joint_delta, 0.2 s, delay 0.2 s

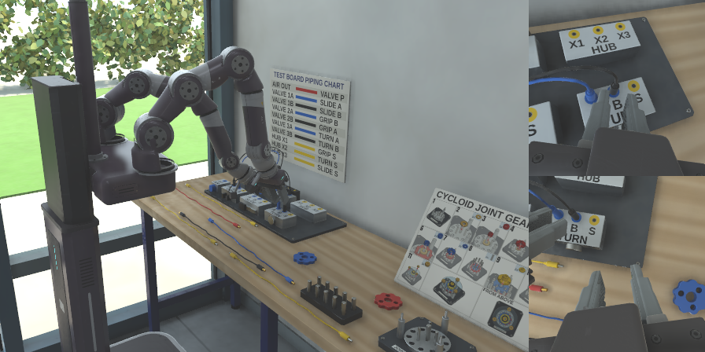R joints 18 38 15 119 -40 -24 4, 469 -264 896, 48 11 -87, 32 -95 5, 34. L joints -39 52 35 71 20 -27 -10, 537 -149 846, 66 -33 -67, -45 -89 -1, 19. Torso joints 742. Base. Camera -546 -1552 1517, 56 76 -31, 81 -59 1

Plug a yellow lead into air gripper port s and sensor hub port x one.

R394468501505452721479509 L542392534591215575568500 B500500500
